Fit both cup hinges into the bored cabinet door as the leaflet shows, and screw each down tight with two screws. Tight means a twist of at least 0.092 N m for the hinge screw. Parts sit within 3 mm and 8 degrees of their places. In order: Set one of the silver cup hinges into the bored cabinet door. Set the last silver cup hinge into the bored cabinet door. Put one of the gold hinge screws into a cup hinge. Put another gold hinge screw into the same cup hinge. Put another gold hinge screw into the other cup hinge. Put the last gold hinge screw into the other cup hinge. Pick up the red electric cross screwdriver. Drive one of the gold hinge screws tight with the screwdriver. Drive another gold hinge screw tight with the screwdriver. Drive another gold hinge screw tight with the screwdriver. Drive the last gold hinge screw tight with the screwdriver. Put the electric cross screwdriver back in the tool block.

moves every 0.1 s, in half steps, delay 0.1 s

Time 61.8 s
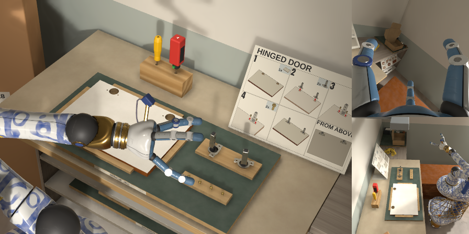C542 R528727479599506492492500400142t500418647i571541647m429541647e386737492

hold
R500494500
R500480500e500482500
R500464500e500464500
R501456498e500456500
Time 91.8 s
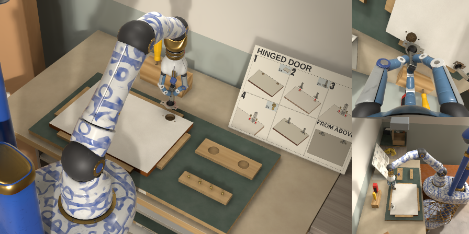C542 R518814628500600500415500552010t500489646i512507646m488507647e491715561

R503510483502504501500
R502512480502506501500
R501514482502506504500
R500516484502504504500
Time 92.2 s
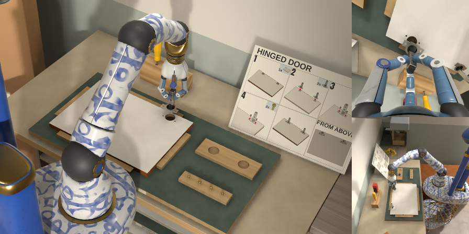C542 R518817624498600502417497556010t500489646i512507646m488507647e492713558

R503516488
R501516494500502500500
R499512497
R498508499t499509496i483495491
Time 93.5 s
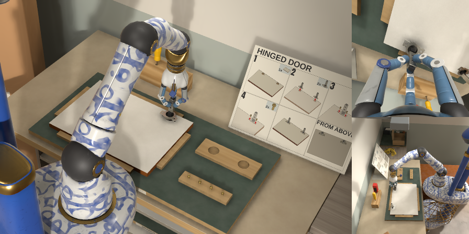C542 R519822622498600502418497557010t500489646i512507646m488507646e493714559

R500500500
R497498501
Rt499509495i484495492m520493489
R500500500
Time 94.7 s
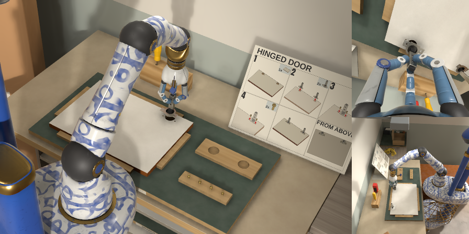C542 R518817624498600502418497557010t500489646i512507646m488507646e492713558

R502484520
R501490517
R503494511
R501496505
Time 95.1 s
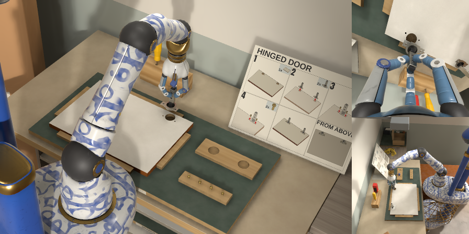C542 R519815628498600502418497557010t500489646i512507646m488507646e493715560

hold
hold
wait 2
R500502493t499508496
R498508485501500498500
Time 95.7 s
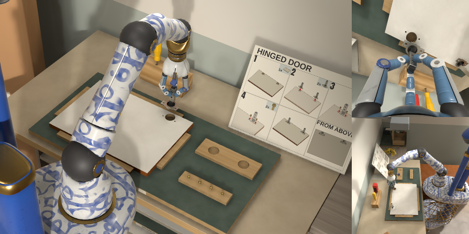C542 R519815628498600502418497557010t500489646i512507646m488507646e492714560

R497512477502500497500
R498514476502500497500
R498516480
R498516487
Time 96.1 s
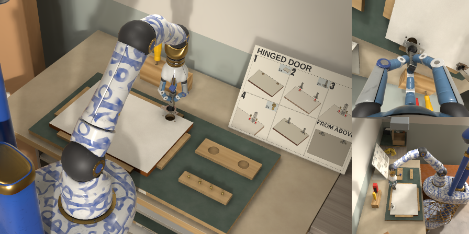C542 R518818623500600504418498557010t500489646i512507646m488507646e492712557

R499514495
R499510497
R500506500
hold
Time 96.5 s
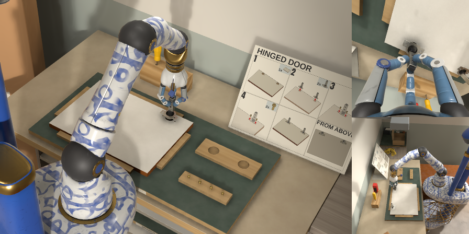C542 R518821622500600504418498557010t500489646i512507646m488507646e492713558

hold
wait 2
R500502500
R500504500t499508496i483496491
R500506500t499508496
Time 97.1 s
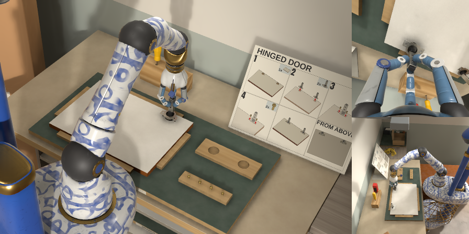C542 R518821622500600503418498557010t500489646i512507646m488507646e492713558

R500506500t499507496
R500508500t499507496
R498508499t499507496
R498506499t499507496
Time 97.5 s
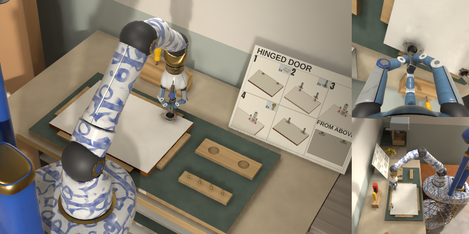C542 R518823622500600503418498557010t500489645i512507646m488507646e493714559

R500504500t499507496
R501504498t499507496
R501504498t499507497m520492488
R500504500t499507497
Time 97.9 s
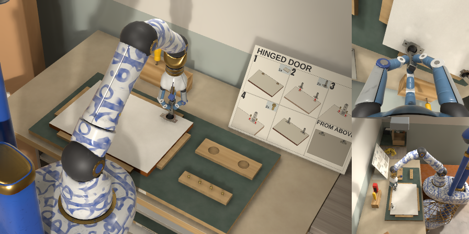C542 R518824622500600504418498557010t500489645i512507645m488507646e493714559

Rt499507497
R500506500t499507497i484496492
Rt499507497
R500500500t499507497
Rt499507497
R500500500t499507497
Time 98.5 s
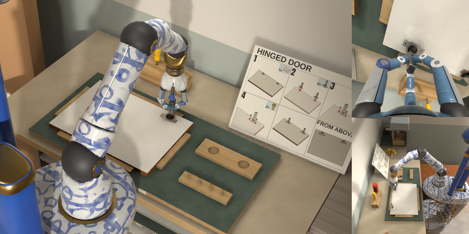C542 R518824622500600504418498557012t500488646i513507646m487507647e493714559

Rt499507497
Rt499507497
Rt499507496
Rt499505498i488497495m515495493
Rt500501499i496499498m504498498
Rt500499500i501500500m499500500
Rt500499500i501501500m499501500
Rt500498500i501501500m499501500
Rt500498500i502502500m499501500
Rt500493500i505504500m495503499
Rt500489500i509506500m492505499
Ri507504501m493504500
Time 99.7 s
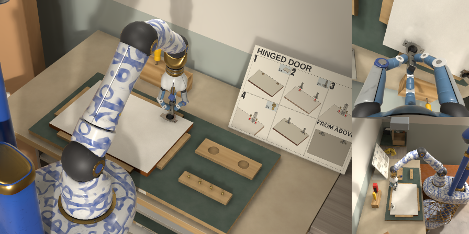C542 R518824622500600503418498557022t500482646i517510646m483509646e493714559

Ri503502501
R500498500
R500486500
R498472499t500499501
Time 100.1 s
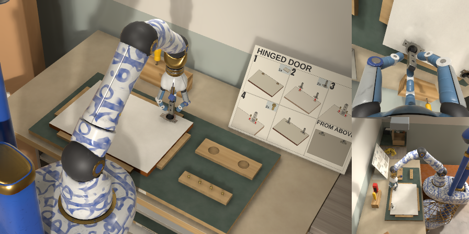C542 R518824622500600503418498557035t500475646i522513647m478512646e493714559

R499458497
R502454492502502497500t500502500i497498500m503499500
R507466465512506491500t500506500i495497500m504498500
R511484432525512485500i495497500m504498500
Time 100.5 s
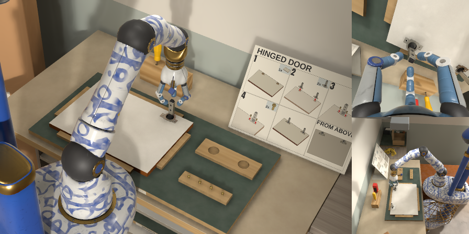C542 R519815619503600508419498558030t500477647i520512647m480512647e489707552

R517500405533518480500t500505500i495497500m504498500
R517512394531520479500t500501500i499499500m501500500
R518518392516520489500t500505498i494496497m506497498
R520522393501522498500t500502500i499499500m502498500
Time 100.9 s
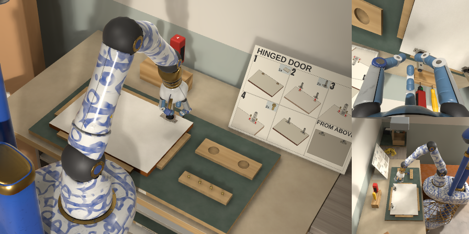C542 R523816597518595527428495569021t500482646i515509646m483510646e483696535

R523526395493522503500t500503499i495497498m504497498
R521528399490522505500t500507497i491495495m508495495
R520530400486522512500t500499501i502501501m500500501
R522530406482520517500
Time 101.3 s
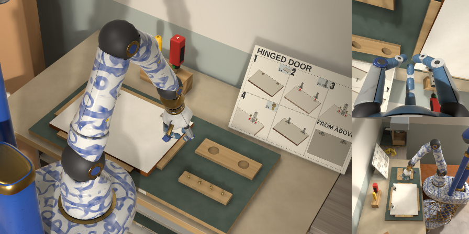C542 R527822577519596519439496579007t500487644i509505643m489506643e485695530

R520530416480516521500t500496502
R516526430483512520500
R514520445486510515500m499501500
R510516457488508512500
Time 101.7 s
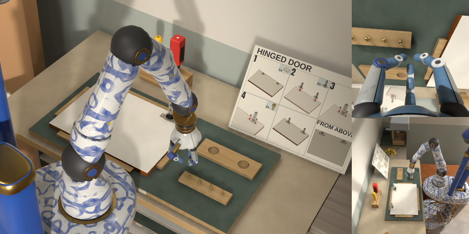C542 R531828558505600505449498586018t500483647i515509647m486508647e493698528

R508512472490506508500
R505506484494504506500
R502502492
hold
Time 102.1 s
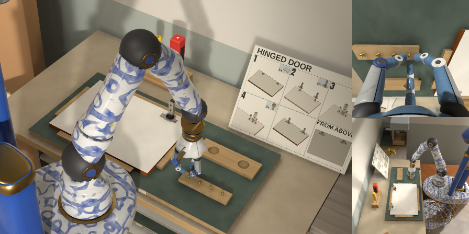C542 R532830554500600500452500588018t500483647i515509647m485509646e496699528

R500500500
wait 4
R500500500
R500504500
R498510499
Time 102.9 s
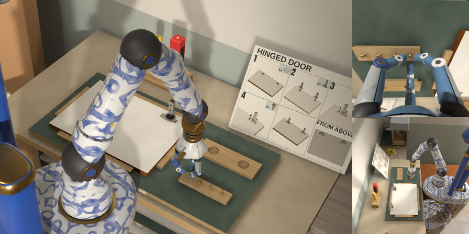C542 R532831553500600500452500588018t500483647i515509647m485509646e496700529

R500510500
R500510500
R500510500
R500510500
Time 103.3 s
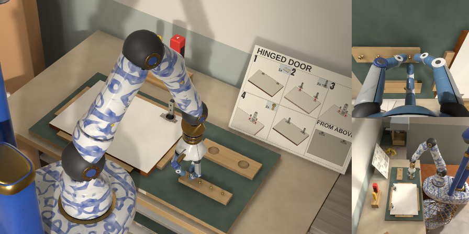C542 R532833553500600500452500588018t500483647i515509647m485509646e498701530

R500508500
R500506500
R501504498
R501504498
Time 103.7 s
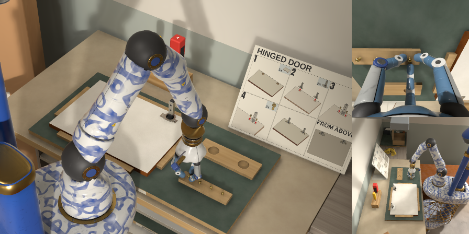C542 R532835553500600500452500588018t500483647i515509647m485509646e499701530

hold
R500502500
R500500500
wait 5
Rt500505500i495497500m504498500
hold
Rt500505500i495497500m504498500
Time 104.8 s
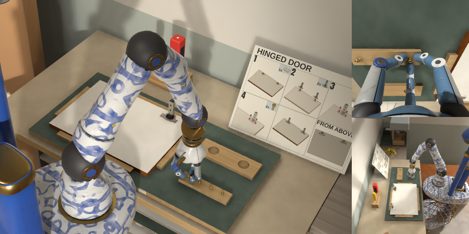C542 R532835553500600500452500588014t500486647i513508647m487508647e499702530

R500500500t500505500i495497500m504497500
Rt500505500i495497500m504497500
Rt500501500i499499500m501499500
Rt500503498i495497497m505497497
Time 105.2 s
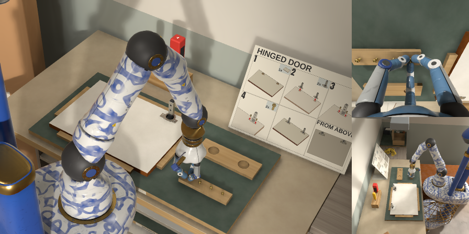C542 R532835553500600500452500588006t500490647i509505648m489506648e499701530

Rt500506496i491495494m509495494
hold
hold
hold
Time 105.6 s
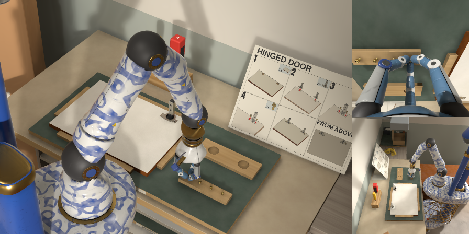C542 R532835553500600500452500588004t500490646i508504646m490505646e499702530

R500496500
R500490500
R500486500
R499482502
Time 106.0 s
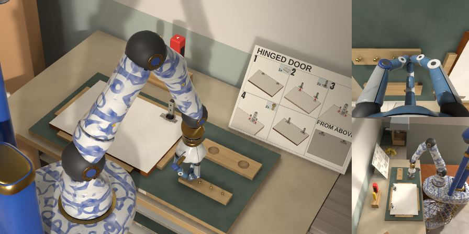C542 R532834553500600500452500588004t500490646i508504646m490505646e498701530

R496476502
R490472508
R478472524
R463476538
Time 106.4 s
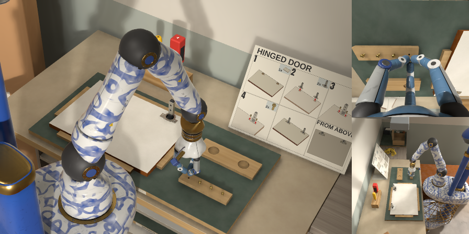C542 R531828555500600500452500588004t500490646i508504646m490505646e493698528

R446480554
R435484566
R427488575
R424488580
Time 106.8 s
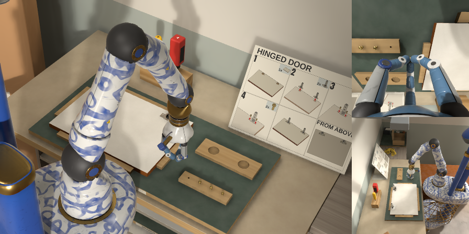C542 R516824570500600500452500588004t500490646i508504646m490505646e485696532

R420488583
R420492583
R420494583
R419496584
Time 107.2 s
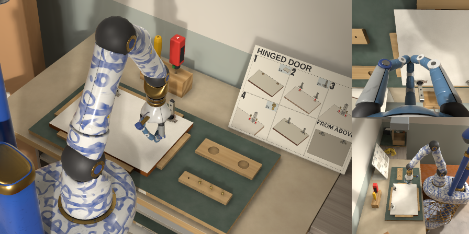C542 R498822588500600500452500588004t500490646i508504646m490505646e479697540

R417498583
R419500584500500500500
R420502583
R420504583
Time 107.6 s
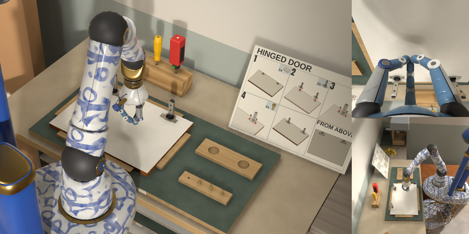C542 R482822605501600499452501588004t500490646i508504646m490505646e473701551

R420504583
R419506584
R420510583
R422514584
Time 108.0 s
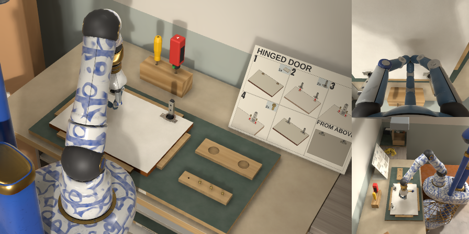C542 R464823623501600499452501588004t500490646i508504646m490505646e467709563

R434516586
R452516588
R492516579
R527516568
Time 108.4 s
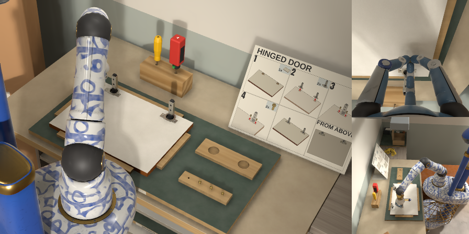C542 R451826642500600499452501588004t500490646i508504646m490505646e462722576

R540514554
R535510542
R525506529
R517504518
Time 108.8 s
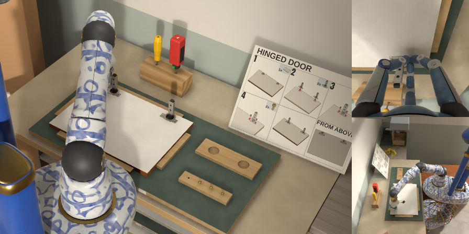C542 R459829654500600499452501588004t500490646i508504646m490505646e465731581

hold
hold
hold
hold
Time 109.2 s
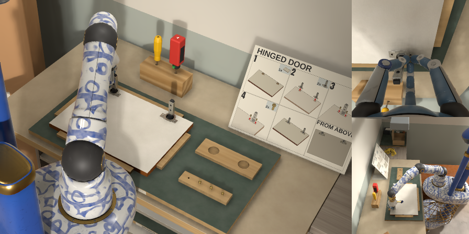C542 R460829655500600500452500588004t500490646i508504646m490505646e465732582

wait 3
R500500500
R498504499
R498506496
R499506497
